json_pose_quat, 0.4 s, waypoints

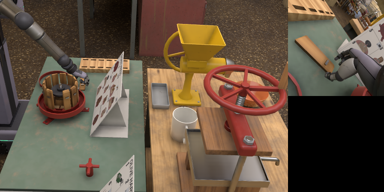R 513 -338 32, 0 0 -100, 100 5 0, 31, tips 13 9 104, 13 69 105, 5 37 62, -9 34 56. Base. Camera 756 -2003 1225, 6 79 -60, 100 -3 6
{"arm": {"position": [0.513, -0.338, 0.032], "rotation": [0.001, -0.691, -0.723, 0.002], "gripper": 0.031, "thumb": [0.013, 0.009, 0.104], "index": [0.013, 0.069, 0.105], "middle": [0.005, 0.037, 0.062], "ring": [-0.009, 0.034, 0.056]}, "base": [0.000, 0.000, 0.000]}

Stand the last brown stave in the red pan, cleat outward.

{"arm": {"position": [0.513, -0.338, 0.013], "gripper": 0.029, "thumb": [0.013, 0.010, 0.104], "index": [0.013, 0.068, 0.105], "middle": [0.005, 0.037, 0.063], "ring": [-0.008, 0.034, 0.056]}}
